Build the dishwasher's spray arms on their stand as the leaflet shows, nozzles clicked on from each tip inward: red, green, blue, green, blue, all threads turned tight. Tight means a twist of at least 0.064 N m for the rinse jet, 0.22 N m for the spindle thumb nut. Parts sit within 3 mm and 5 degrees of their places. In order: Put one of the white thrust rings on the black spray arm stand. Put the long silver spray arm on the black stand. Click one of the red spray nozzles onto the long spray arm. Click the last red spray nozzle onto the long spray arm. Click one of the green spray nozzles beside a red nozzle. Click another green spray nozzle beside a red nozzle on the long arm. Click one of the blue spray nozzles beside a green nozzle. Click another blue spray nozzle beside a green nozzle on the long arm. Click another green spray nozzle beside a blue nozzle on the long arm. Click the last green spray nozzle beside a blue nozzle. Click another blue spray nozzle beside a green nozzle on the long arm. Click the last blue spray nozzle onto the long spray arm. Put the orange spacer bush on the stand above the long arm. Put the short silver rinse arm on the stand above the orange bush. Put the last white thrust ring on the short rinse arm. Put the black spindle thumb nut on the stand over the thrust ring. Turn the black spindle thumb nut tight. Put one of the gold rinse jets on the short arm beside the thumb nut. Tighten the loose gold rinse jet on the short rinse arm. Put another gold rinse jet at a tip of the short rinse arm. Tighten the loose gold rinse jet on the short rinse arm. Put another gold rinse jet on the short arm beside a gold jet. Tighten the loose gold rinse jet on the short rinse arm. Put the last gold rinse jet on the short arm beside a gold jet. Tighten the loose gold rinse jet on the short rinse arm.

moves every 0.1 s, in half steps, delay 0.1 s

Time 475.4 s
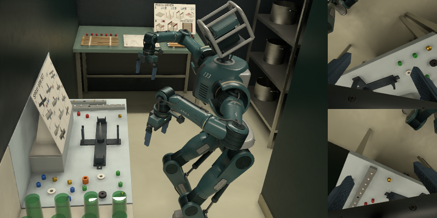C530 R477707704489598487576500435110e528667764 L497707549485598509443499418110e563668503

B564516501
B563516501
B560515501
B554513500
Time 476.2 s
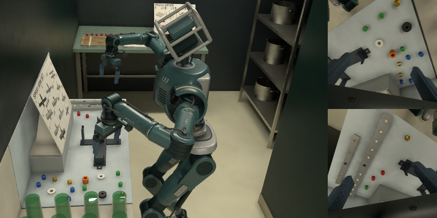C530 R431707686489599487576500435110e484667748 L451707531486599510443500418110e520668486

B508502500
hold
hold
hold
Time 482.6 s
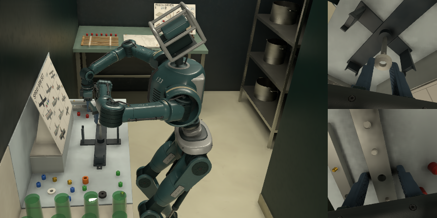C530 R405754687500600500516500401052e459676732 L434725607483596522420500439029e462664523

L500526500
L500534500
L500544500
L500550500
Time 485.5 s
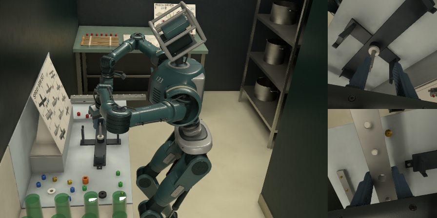C530 R439727669499600500518500402034e466666737 L438724588485597519421500439041e475663506

R536470399500446498500e423470424 L507528379489500492500
R519476402500430500500e428474419 L501530380487500491500
R508480408498426500500e439482419 L497530381488500489500
R499486414498428498500e446490420 L493530382488500489500
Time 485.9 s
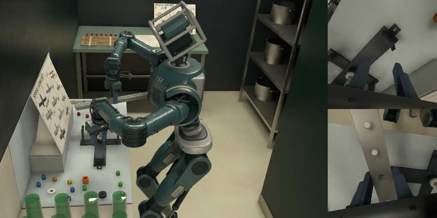C530 R446721648500600501558501418034e450661720 L439730562492599511420500439041e489667495

R493490419498430500500e456494424 L489532382487500491500
R487494420498428500500e461498419 L482532384489500494500
R482494417498428500500e465502418 L478534386491500494500
R474496413500428500500e470500417 L475534399493498495500
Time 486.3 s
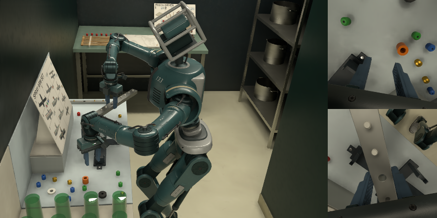C530 R444719630501600500592500461034e441660702 L436737536498600503420500440041e498669491

R468500406498430500500 L477534422
R465504410498442500500 L483524452
R466510424498464502500 L492512480
R475508450500482502500
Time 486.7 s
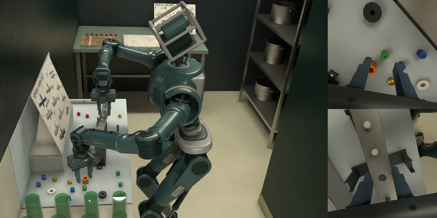C530 R437720611501600500600499508034e437662683 L432744521500600501421501439041e498671491

R488504479
hold
hold
hold
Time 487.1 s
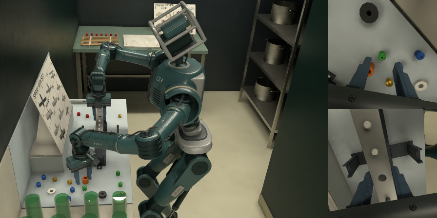C530 R435721606500600500599500513034e436663680 L432743521500600501421500439041e498671491

hold
R500510498500500502500
R502522498
R502526498
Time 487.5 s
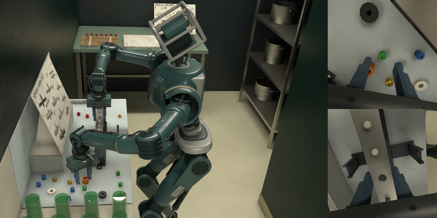C530 R435724606499600500599501513034e436664680 L432743521500600501421500439041e498671491

R502522500
R502520500
R500524500
R500536500e499512496
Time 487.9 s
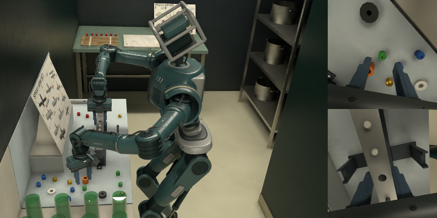C530 R435729606499600500599501513034e436667680 L432743521500600501421500439041e498671491

R500546500
R500548498
R500548498
R500536500
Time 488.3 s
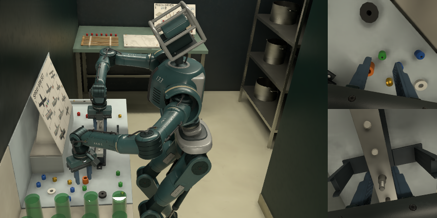C530 R435740606499600500599501513034e436672679 L432743521500600500421500439041e498671491

R502522500
R500516498
R500516498
hold
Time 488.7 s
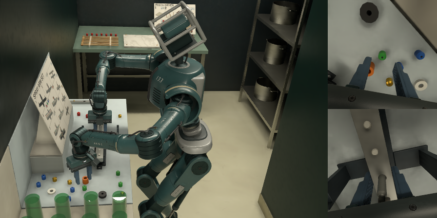C530 R435745606499600501599501513034e435675678 L432743521500600500421500439041e498671491

hold
R500502498498500500510 L500500498
R500502498498500500509
hold
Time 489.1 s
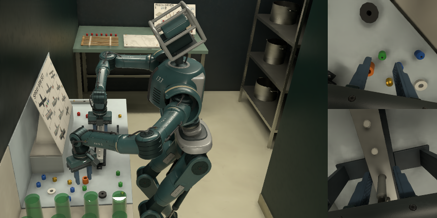C530 R435745605499600500599501512043e435676679 L432743521500600501421500439041e498671491

hold
R500494502
R500468502
R500436502
R500414500e502450502
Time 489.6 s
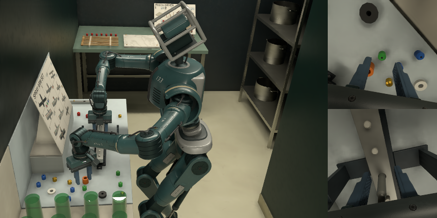C530 R435741606499600500599501513043e436672680 L432743521500600501421500439041e498671491

R497410504e504448503
R490434518e505464517
R482466541502502500500
R465496573500506500500
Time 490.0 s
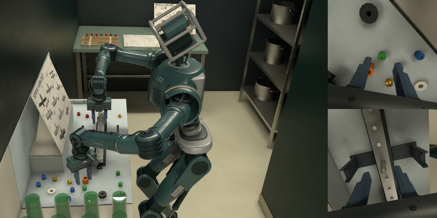C530 R434724608499600500599501512043e437664684 L432744521500600501421500439041e498671491

R452518597500510498500
R446530608500516498500
R448536608500518500500e528512587
R448538608500518500500
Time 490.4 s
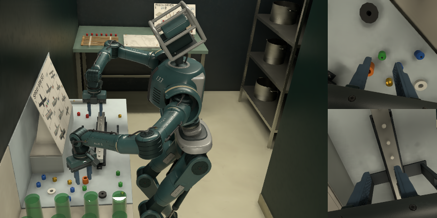C530 R423728630500600500600500503043e441667704 L432743521500600501421500439041e498671491

R448538608500518498500
R449542606502516498500
R450546600502514500500
R459544584500510500500
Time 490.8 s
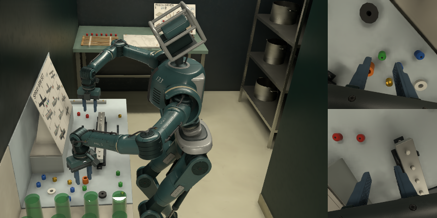C530 R412737653500600500600500491043e448672719 L432743521500600501421500439041e498672491

R470540561
R484524531e508502512
hold
R500498500
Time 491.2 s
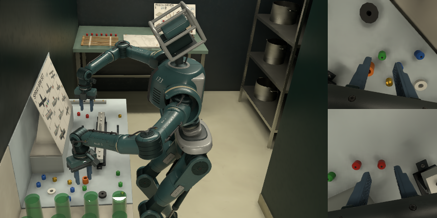C530 R407744664500600500599500487043e451674722 L432743521500600501421500439041e498671491

hold
hold
R500500500
R500512500500502500488
R500532500
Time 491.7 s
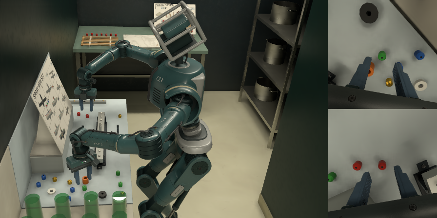C530 R407744664500600500599500487043e451674722 L432743521500600501421500439041e498671491

R500544500
R500546500
R500536500
hold
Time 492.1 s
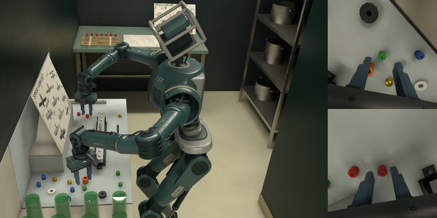C530 R407753664500600500599500487031e450679721 L432743521500600501421500439041e498671491

R500504500
hold
hold
R500498500500500500469
hold
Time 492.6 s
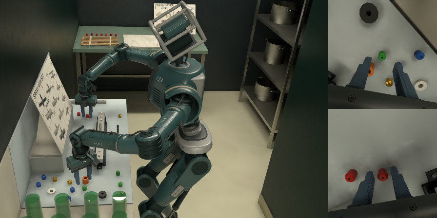C530 R407755664500600500599500487029e450679721 L432743521500600501421500439041e498671491

hold
hold
hold
hold
R501486494
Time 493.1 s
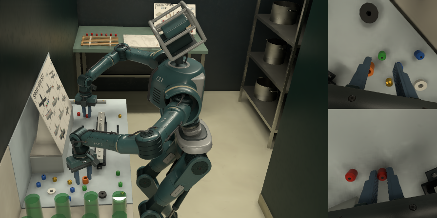C530 R407754664500600500599500487017e450679721 L432743521500600501421500439041e498671491

R505458487
R511432465
R520422439e483464474 Le500502500
R529426416e472464456
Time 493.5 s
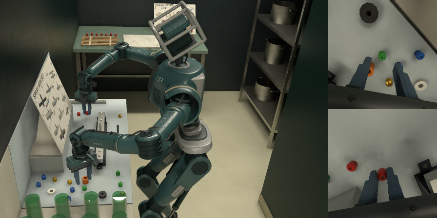C530 R408744659500600500599500487017e448673719 L432743521500600500421500439041e498671491

R531434404e467468440
R532444398500500500500e466472432
R535452395
R538460391
